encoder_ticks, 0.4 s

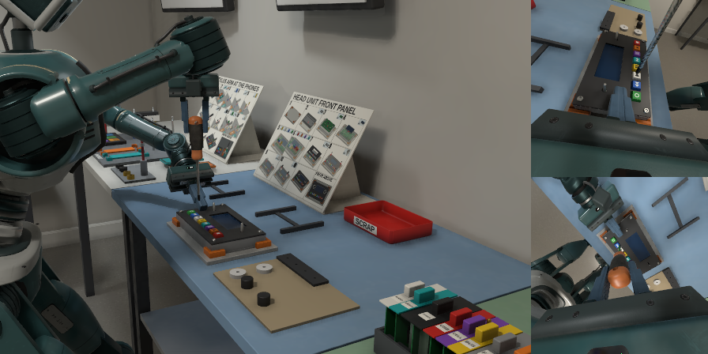R joints 112 -2 -90 86 -69 90 9, 367 102 256, 0 0 -100, 98 -20 0, 32. L joints 42 69 -70 117 117 -32 114, 380 137 55, 18 -83 -53, -98 -20 0, 0. Torso joints 386. Base. Camera 180 -1195 507, 25 93 -27, 96 -26 0
3319,2024,1019,3024,1268,3074,2153,32,2523,2837,1253,3380,3378,1685,3350,0,386,0,0,2048

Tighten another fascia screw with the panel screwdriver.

3265,1992,1050,2893,1206,3134,1567,1,2523,2835,1248,3376,3372,1683,3353,0,385,0,0,2048
